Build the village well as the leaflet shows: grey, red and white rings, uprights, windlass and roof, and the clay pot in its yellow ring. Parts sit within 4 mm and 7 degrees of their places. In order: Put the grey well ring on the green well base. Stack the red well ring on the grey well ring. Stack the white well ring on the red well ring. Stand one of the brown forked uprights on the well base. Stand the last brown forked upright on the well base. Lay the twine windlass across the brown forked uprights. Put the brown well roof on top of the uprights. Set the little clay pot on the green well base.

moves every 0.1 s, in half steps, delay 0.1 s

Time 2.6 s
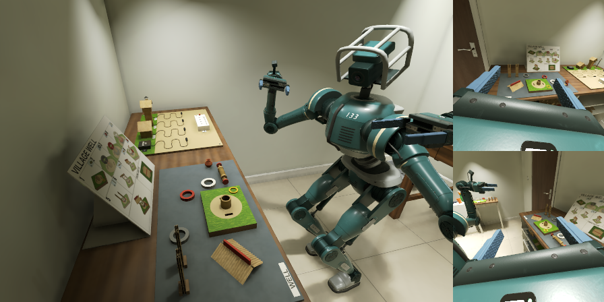C529 R553566512485507401403480513110e567635581 L593557377400507500501513599110e662626369

hold
R500496500 L500496500
R500484500e500484500 L500484500e500484500
R500468500e500468500 L500466500e500468500
R500454500e498454500 L500454500e500454498
R500448500e494448500 L500448500e502448496
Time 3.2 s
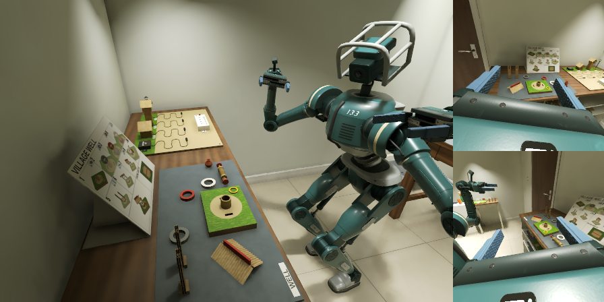C529 R553559512485507401403480513110e566628581 L593550377400507500501513599110e662619368

R500452500e496452502 L500454500e502452498
R500460500e500460500 L500460500e500460500
R500460500e500460500 L500460500e500460500
R500460500e500460500 L500458500e500460500
R500462500e502462500 L500462500e500462502
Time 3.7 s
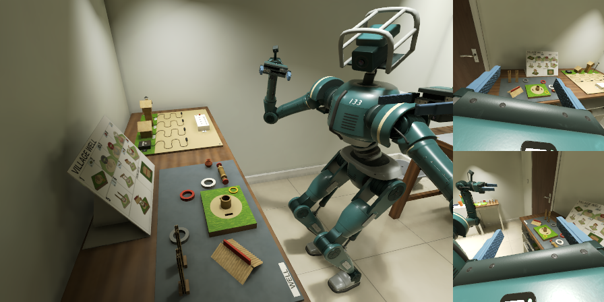C529 R553548512485507401403480513110e565617581 L593539377400507500501513599110e662607368

R500462500e502462500 L500462500e500462502
R500466500e504466500 L500468500e498468504
R500480500e508480498 L500480500e496482506
hold
R500500500
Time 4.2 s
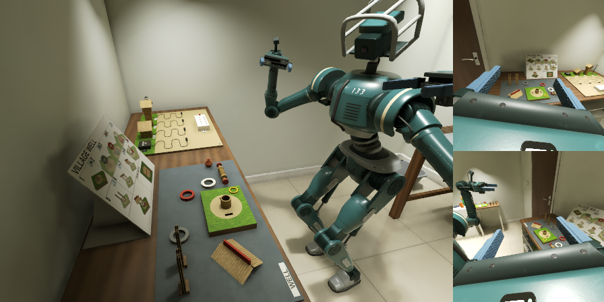C529 R553541512485507401403480513110e567610581 L593532377400507500500513599110e662601369

hold
hold
hold
B504501497
B515503490
B530505480
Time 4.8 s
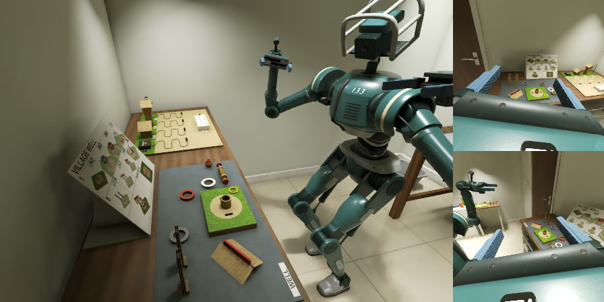C529 R553541512484507401403479514110e565610581 L592532377400507500501513599110e658601367

B544507470
B553508464
B557508462
B554508463
B546507468
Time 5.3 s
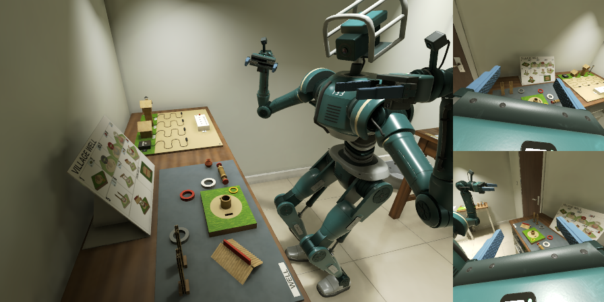C529 R531541514473507404405480525110e551610581 L554532376401507512513513598110e616601358

B534505476
B519503487
hold
hold
hold
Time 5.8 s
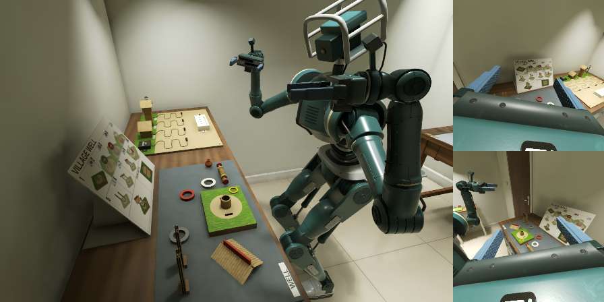C529 R520541517467507406407480531110e546610582 L535532377402507518519513597110e601601356

hold
hold
hold
hold
L494508506500500500465
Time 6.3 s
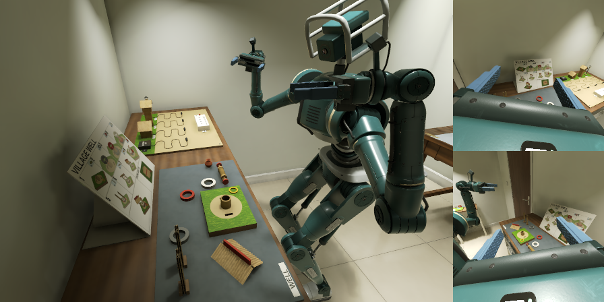C529 R521541517467507406407480531110e546610582 L535532377402507518519513597110e601601356

L484518513500500498500
L471536523502496492500
L457552534504492486500
L446566544503490478500
L440576546505488472500
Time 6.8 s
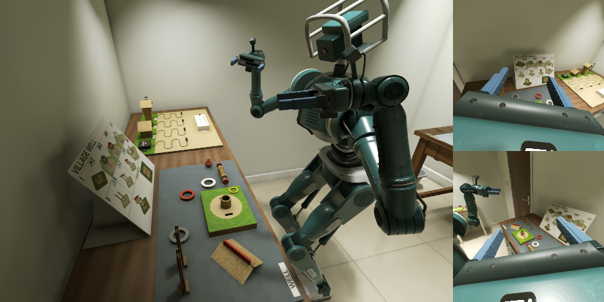C529 R521541517467507406407480531110e546610582 L526543385402517513515510598075e603602357

L436582546505486470500
L433584542505484470500
L433584534505486470500
L433586528507486470500
L433588520507484470500
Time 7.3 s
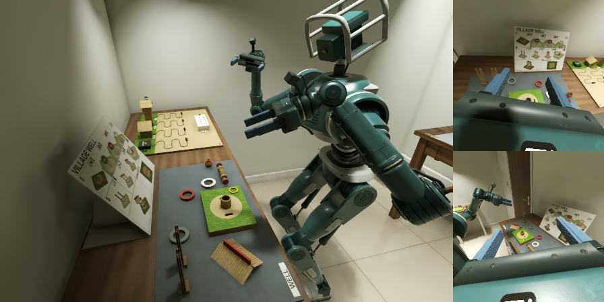C529 R521541517467507406407480531110e546610582 L509565395410543502504502600075e605580350

L432588512505484470500e486312502
L430588504505486470500e457318526
L428590501507488470500
L430588492507486470500
L431586484507486470500
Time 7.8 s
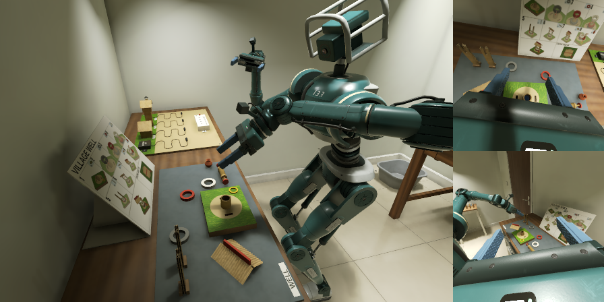C529 R521541517467507406407480531110e546610582 L491589396426567493490498599075e592539357

L431584476507486470500
L431582470507486470500
L435580462505486470500
L436576456505484470500
L436576450505484470500
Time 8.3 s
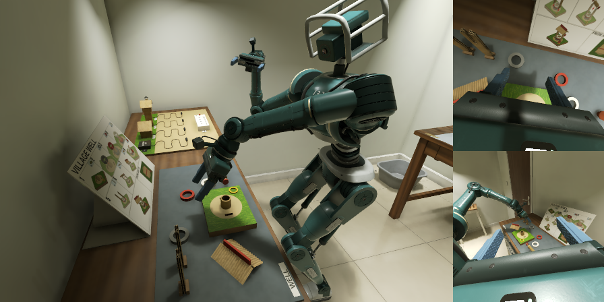C529 R521541517467507406407480531110e546610582 L474611387449585488475499597075e566536370

L440574450507486472500
L448570458505490480500
L459562469504494486500
L475546483
L488530492e481512517
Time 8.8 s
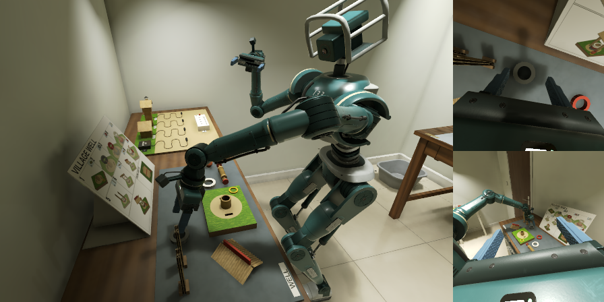C529 R520541517467507406407480531110e546610582 L462629378467593488468500595075e550549378

L496514496
L498502500
hold
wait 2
L504508496
L506518492502498500500e498500502
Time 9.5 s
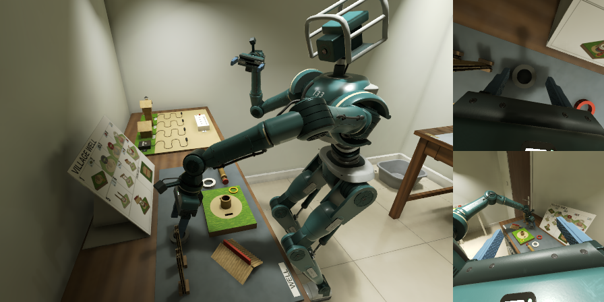C529 R521541517467507406407480531110e546610582 L462631377466593488468500595075e549549379

L506532492e487496516
L502538498502500500500e479492529
L502530500e483496523
L504516500e492498510
hold
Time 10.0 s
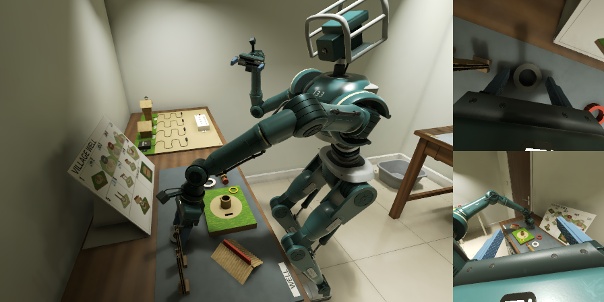C529 R520541517467507406407480531110e546610582 L463638376466593489467499594075e545548383

L500502500
hold
L500500500500500500479
hold
hold
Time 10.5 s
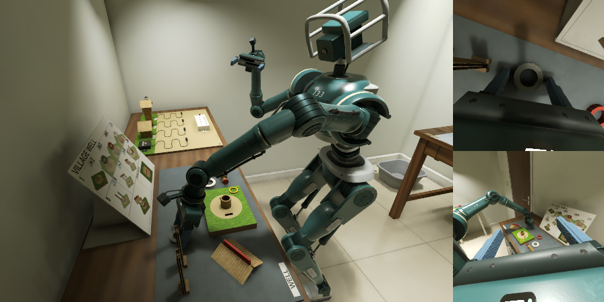C529 R521541517467507406407480531110e546610582 L463639376466593489467499594067e545548383

hold
hold
hold
L500500500500500500496
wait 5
L500492500
L500480502e508492494
L514464511e519480483
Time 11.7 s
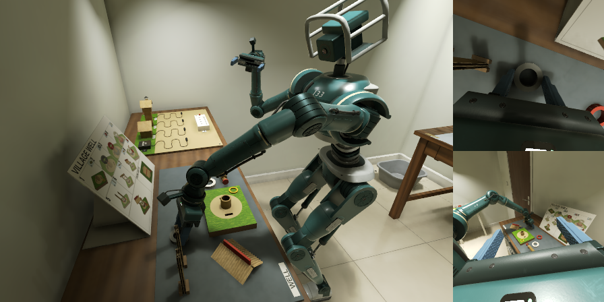C529 R521541517467507406407480531110e546610582 L463638376466593489467499594057e546548383

L533454525e535466475
L552450542e547458470
L566454554e551458470
L572460559e553460474
L576466563500500498500e549468476
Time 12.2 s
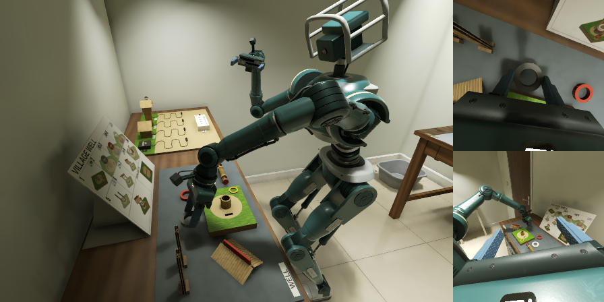C529 R521541517467507406407480531110e546610582 L475626386466593489467499594057e558536376

L578470563e545476478
L576474561e540474487
L570486556e530482491
L558498548e520500487
L533512529e508512488
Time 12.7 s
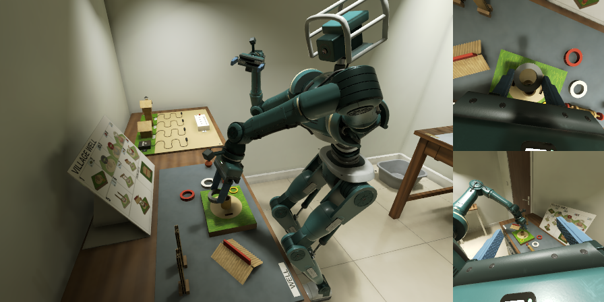C529 R521541517467507406407480531110e546610582 L495619401466593488467500594057e568532371

L512520512e496510496
hold
hold
L500500500
hold
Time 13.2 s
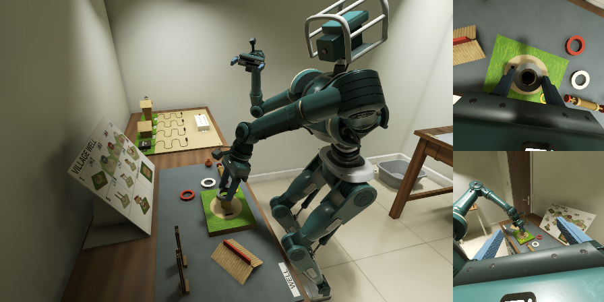C529 R521541517467507406407480531110e546610582 L498622404466594489467500594057e567533371

hold
L502506500
L504512502
L504516502
L502516502502500498500
L500520500
L500522500
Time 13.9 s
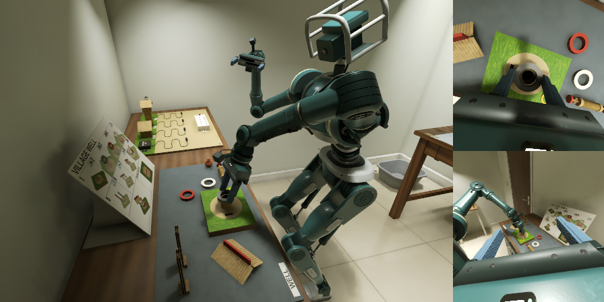C529 R521541517467507406407480531110e546610582 L498626404467594489467499594057e566534371

L500528500
L500532500
L500528500
L500518500
L500508500
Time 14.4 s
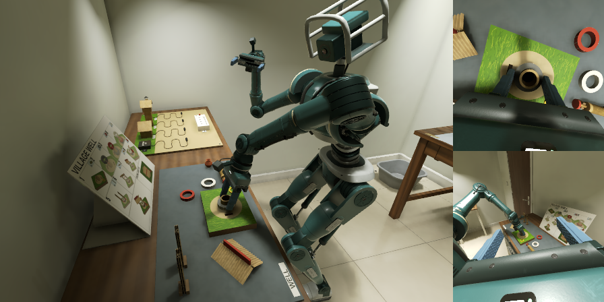C529 R521541517467507406407480531110e546610582 L498633404467594489467499594057e563537372

hold
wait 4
L502502500
hold
hold
L500502500500500500513
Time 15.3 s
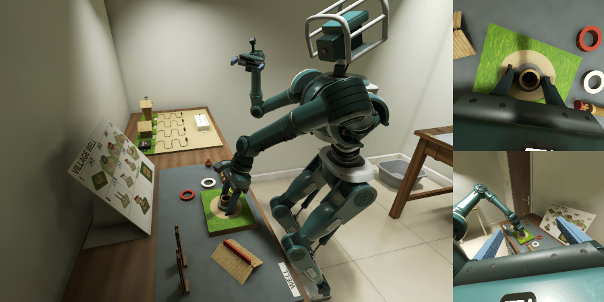C529 R521541517467507406407480531110e546610582 L498633404467594489467499594057e563537372

hold
hold
hold
L500492500
L500482500
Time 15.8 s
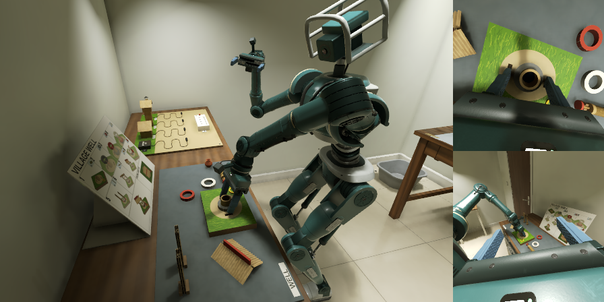C529 R521541517467507406407480531110e546610582 L499633404467594489467499594070e563537372

L508468490500506502500
L519454473498516504500
L534452451498526504500
L550458432496532506500
L550472436498530506500
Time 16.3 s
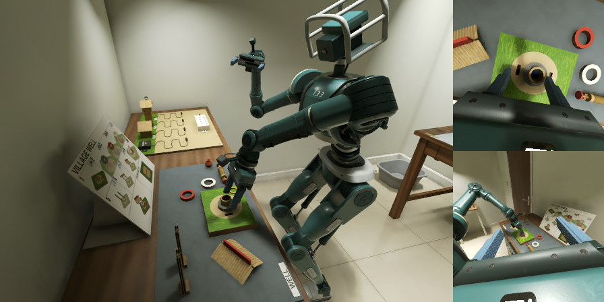C529 R521541517467507406407480531110e546610582 L504623397463593493481499598070e581538361

L536486455498522504500
L525494469498514502500
L521496471498512502500
L521496469498510502500
L523496469500510502500
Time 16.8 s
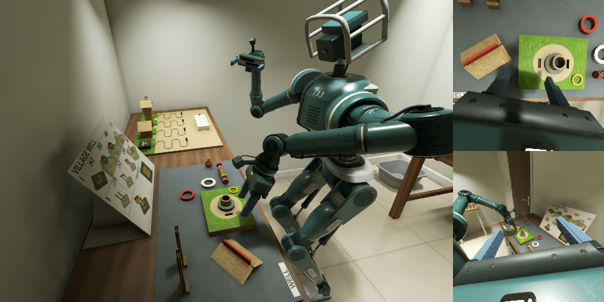C529 R521541517467507406407480531110e546610582 L512620386458591500499500600070e600552352

L523496473500512502500e546536492
L523494475500514502500e538484505
L525492469498514502500e536450513
L525494467498514502500
L525494467500512502500
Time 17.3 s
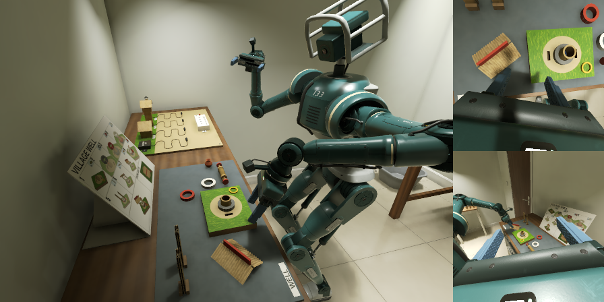C529 R521541517467507406407480531110e546610582 L518619379457590505511500599070e611549353

L529492465500514502500
L536490455500520504500
L540490449500522506500
L531492461500514504500
L515496479
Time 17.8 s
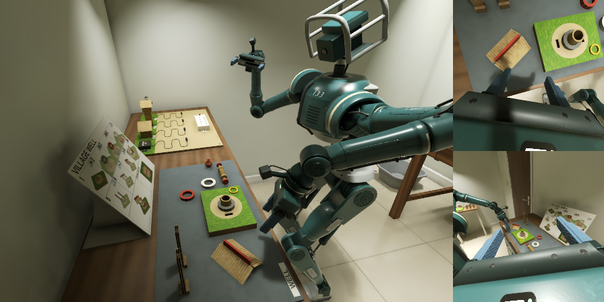C529 R521541517467507406407480531110e546610582 L526617368454588513526500596070e622541357

L498500500
L481500515
L463500531500498498500
L450500544500496496500
L442502550500494496500
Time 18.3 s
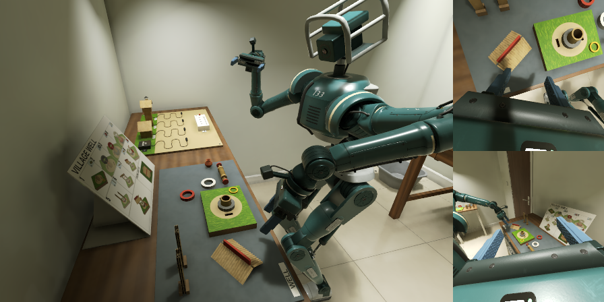C529 R521541517467507406407480531110e546610582 L522616371455589512527500596070e616545354

L440502552500494496500
L448500544500494498500e443652472
L461500529500492500500e450676490
L467498523500492500500e446650508
L469500525500494498500e441606518
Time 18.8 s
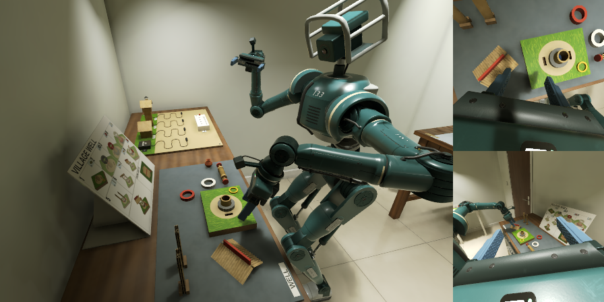C529 R521541517467507406407480531110e546610582 L509616382457590510521499598070e601581351

L467500531500496498500
L453502542500494496500
L436502554500490496500e397552540
L422500565500490496500
L422498565500490496500
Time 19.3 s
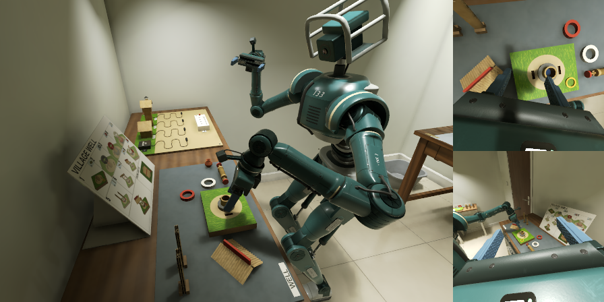C529 R521541517467507406407480531110e546610582 L496616394459591507514499599070e577597360

L424500565500490496500
L422502567500490496500
L422506567500490496500
L424510565500490496500
L426520561500490496500
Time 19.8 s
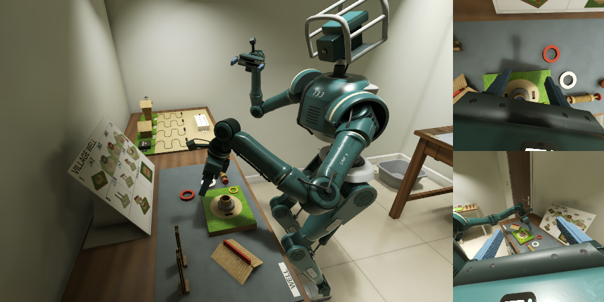C529 R521541517467507406407480531110e546610582 L476616412463593503505499600070e553599378

L430534557500490498500
L446548546500492498500
L467556527500494498500
L486550510
L496536504
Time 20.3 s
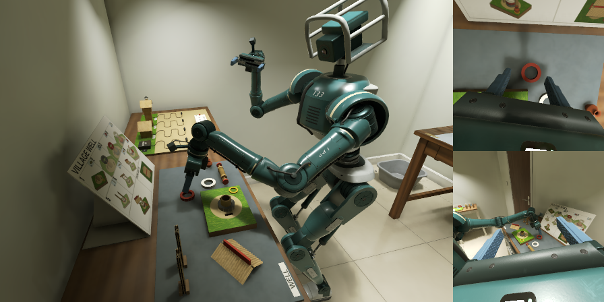C529 R521541517467507406407480531110e546610582 L462627424466594499498500600070e544601391

L500518500
hold
L500502498
hold
hold
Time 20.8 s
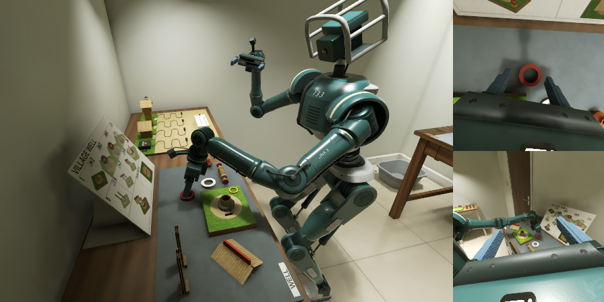C529 R521541517467507406407480531110e546610582 L462630424466594500498499600070e545602391

hold
L498506506
L494514510500500502500
L494530510
L498538506
L500532504
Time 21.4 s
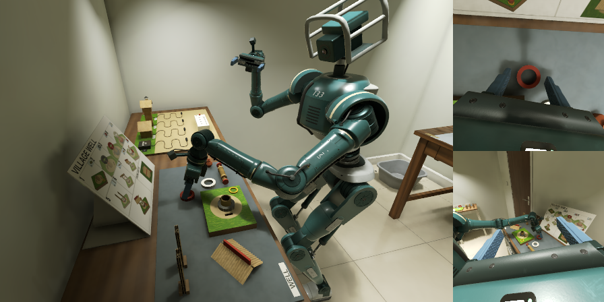C529 R521541517467507406407480531110e546610582 L461635425465594500498499600070e545604392

L500520502
hold
hold
hold
L500500500500500500480
hold
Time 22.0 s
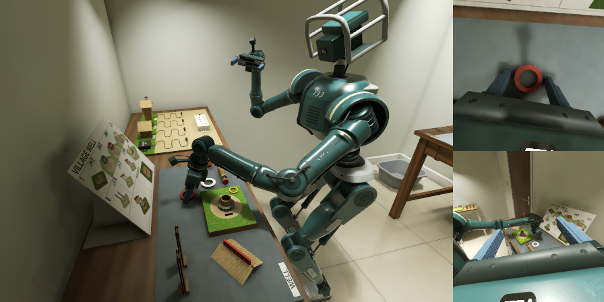C529 R521541517467507406407480531110e546610582 L461639426465594500498499600070e546605392

hold
hold
hold
hold
L500500500500500500497
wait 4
L500490500
L502478498
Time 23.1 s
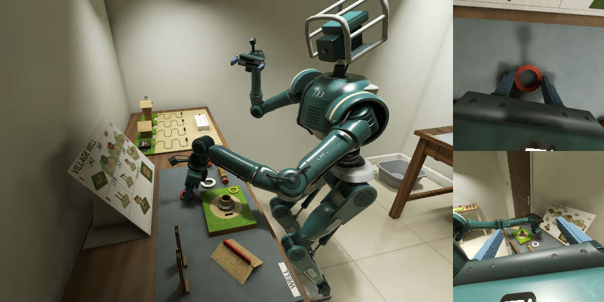C529 R521541517467507406407480531110e546610582 L461638426465594500498499600053e546605392

L510458494
L522444487
L543438476502498500500e519494467
L565444464
L579458457
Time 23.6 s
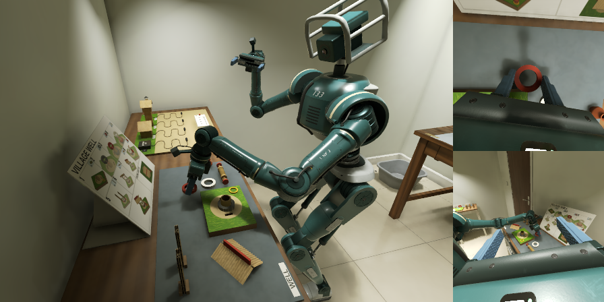C529 R521541517467507406407480531110e546610582 L468626422464593500497499600053e549602385

L586468453
L588478453
L588484453
L579496459500498498500
L563506468
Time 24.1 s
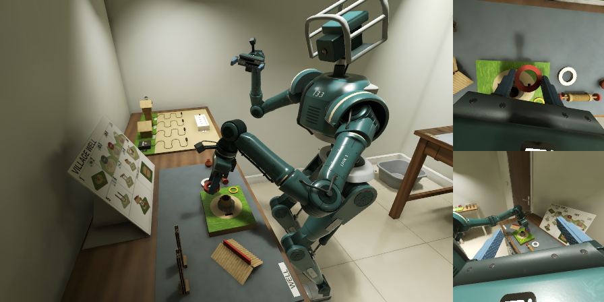C529 R521541517467507406407480531110e546610582 L490619409464593500497499600053e566602368

L537516481
L516520491
hold
L500506500
hold
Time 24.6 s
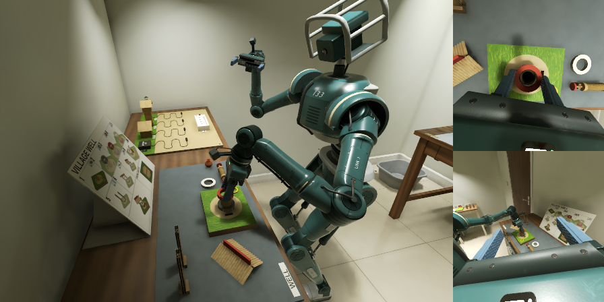C529 R521541517467507406407480531110e546610582 L497622405465594500496499600053e572602365

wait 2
L500506502498500500500
L500512502
L502516502498500500500
L502518500
L500522500
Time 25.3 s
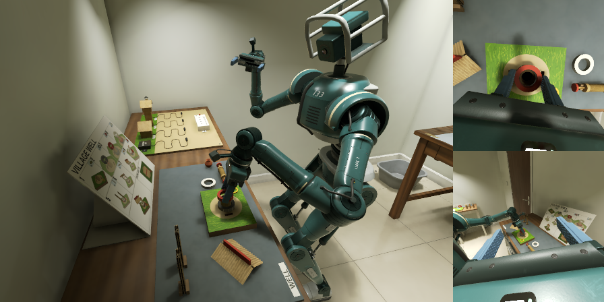C529 R521541517467507406407480531110e546610582 L497625406465594499496500600053e573603365

L500526500
L500524500
L500518498
L500510498
L500504500
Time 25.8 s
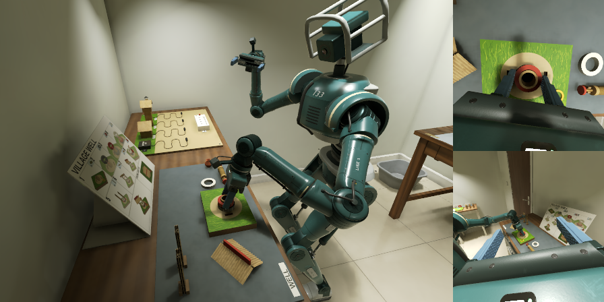C529 R521541517467507406407480531110e546610582 L497630406465594499496500600053e574604365

hold
hold
L500500500500500498513
hold
hold
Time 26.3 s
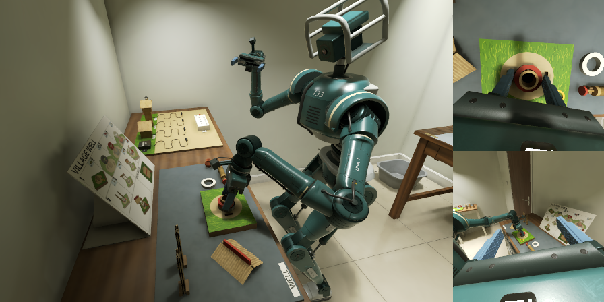C529 R521541517467507406407480531110e546610582 L497631406466594499496500600066e574604365

hold
L500494500
L500484500
L496466506500502502509
L493444514500506500500
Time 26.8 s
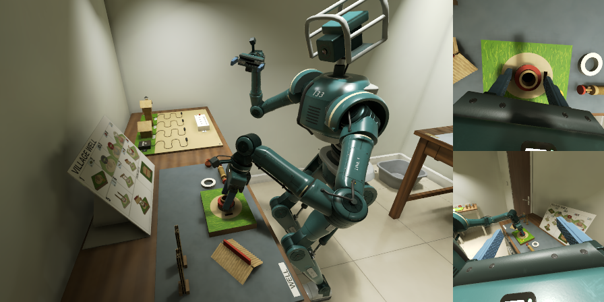C529 R521541517467507406407480531110e546610582 L497627406465594499496500600070e573603365

L483438535500508498500
L470448563500508498500e433474530
L459470586502510498500e427468537
L453494594502510500500e430482549
L453518596502510500500
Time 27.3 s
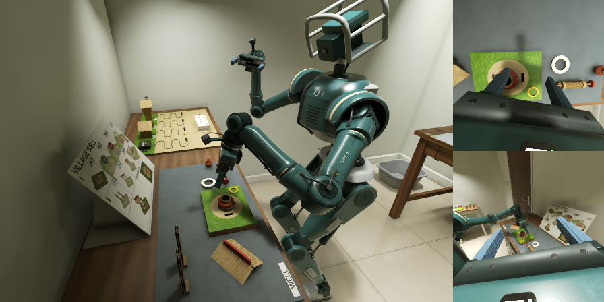C529 R521541517467507406407480531110e546610582 L489616423466594502505500600075e556598374

L455530594500510500500
L461538583500510500500
L468546567502510500500
L480546543
L491536518500502500500
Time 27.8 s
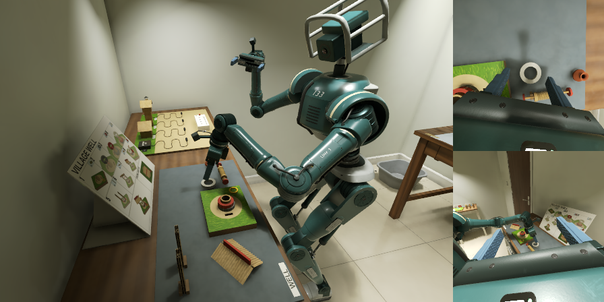C529 R520541517467507406407480531110e546610582 L480627443467594505513499599075e546602388

L498522506
L500510500
hold
hold
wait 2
L500508500
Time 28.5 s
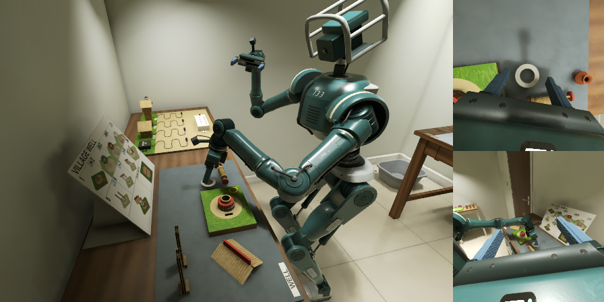C529 R521541517467507406407480531110e546610582 L480630444467594505513499599075e547603389

L500520500
L500534500
L500540500
L500534500
L500520498
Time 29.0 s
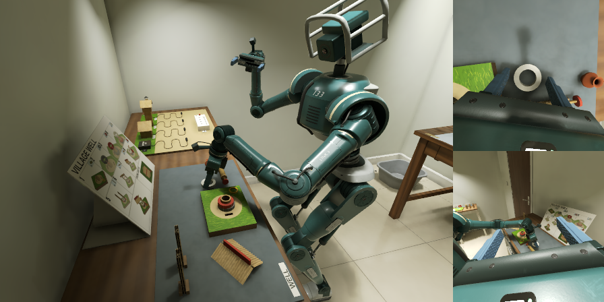C529 R521541517467507406407480531110e546610582 L480637444467594505513499599075e548606389

L500508500
hold
hold
L500500500500500500479
hold
hold
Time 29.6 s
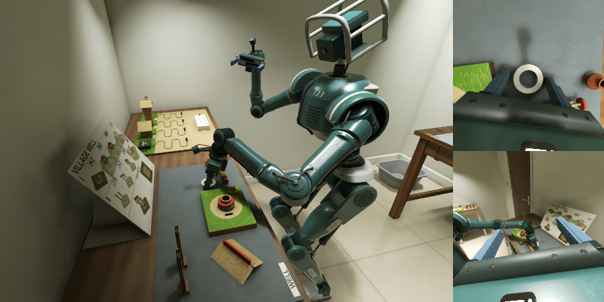C529 R521541517467507406407480531110e546610582 L479638444467594505513499599069e549606389

hold
hold
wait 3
L500490500
L502478498
L506458490500498500500
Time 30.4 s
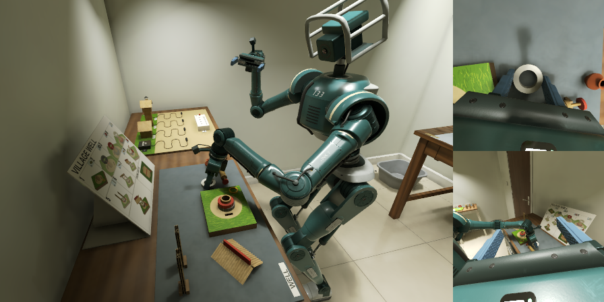C529 R521541517467507406407480531110e546610582 L480637444467594505513499599057e548605388

L511444476500494500500
L522440453500492500500
L532444431500490498500
L539456419500490498500
L543468412498490500500
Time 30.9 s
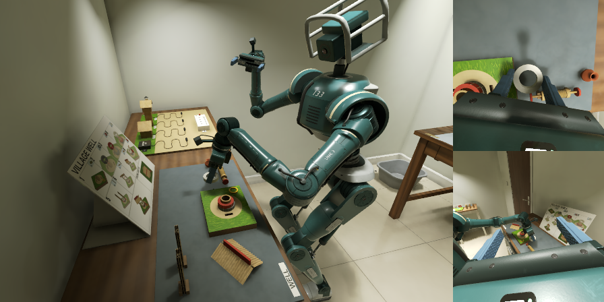C529 R521541517467507406407480531110e546610582 L485623432467594503507499600057e553599378

L543480408498490500500
L543486410500490500500
L537494421500492498500
L532504435
L519514461500498500500
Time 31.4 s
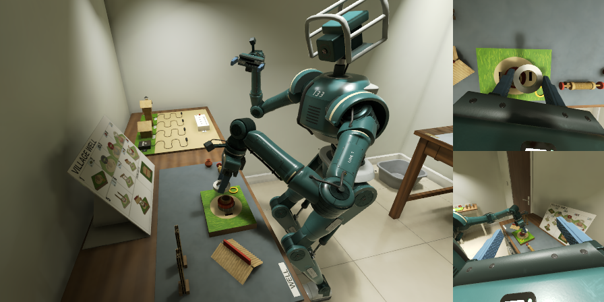C529 R521541517467507406407480531110e546610582 L495619409467594500499500600057e569595364

L507520486
L500516498
hold
L500500500
hold
